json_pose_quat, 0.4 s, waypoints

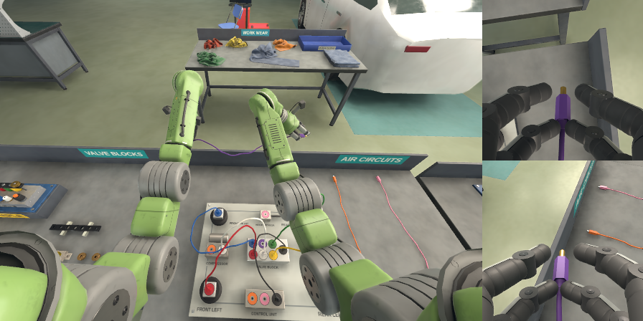R 668 -226 326, 25 -70 -67, -94 -34 0, 19, tips 19 -17 147, 18 18 147, -18 5 144, -18 -12 147. L 636 246 301, 3 24 -97, 99 -16 -1, 19, tips 18 18 147, 18 -17 146, -18 -9 146, -18 10 146. Base. Camera 112 3 821, 63 2 -78, 3 -100 0
{"right": {"position": [0.668, -0.226, 0.326], "rotation": [0.233, 0.748, -0.525, 0.332], "gripper": 0.019, "thumb": [0.019, -0.017, 0.147], "index": [0.018, 0.018, 0.147], "middle": [-0.018, 0.005, 0.144], "ring": [-0.018, -0.012, 0.147]}, "left": {"position": [0.636, 0.246, 0.301], "rotation": [0.082, -0.756, -0.643, -0.092], "gripper": 0.019, "thumb": [0.018, 0.018, 0.147], "index": [0.018, -0.017, 0.146], "middle": [-0.018, -0.009, 0.146], "ring": [-0.018, 0.010, 0.146]}, "base": [0.000, 0.000, 0.000]}

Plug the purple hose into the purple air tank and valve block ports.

{"right": {"position": [0.669, -0.225, 0.327], "rotation": [0.232, 0.748, -0.525, 0.332], "middle": [-0.018, -0.011, 0.136], "ring": [-0.018, 0.003, 0.141]}, "left": {"position": [0.637, 0.247, 0.301], "thumb": [0.018, 0.018, 0.146], "middle": [-0.017, 0.001, 0.142], "ring": [-0.020, 0.000, 0.142]}, "base": [-0.003, -0.001, -0.003]}
